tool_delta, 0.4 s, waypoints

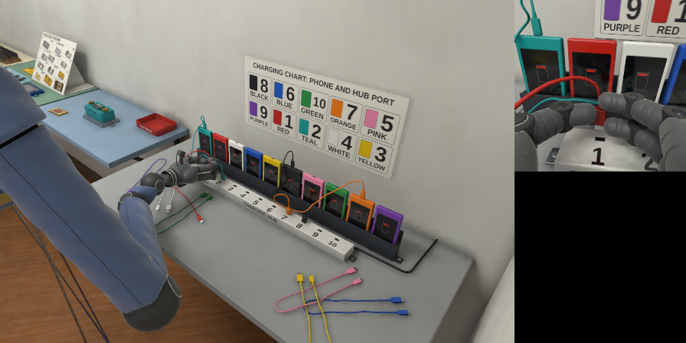R -169 727 1186, 59 17 79, 80 1 -60, 5, tips 0 -16 159, 15 7 162, -15 15 160. Base. Camera 1661, 0 54 84, 100 -1 0

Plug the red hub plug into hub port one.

R489504500514495501495t500512493i500489494m500491496 B500500500
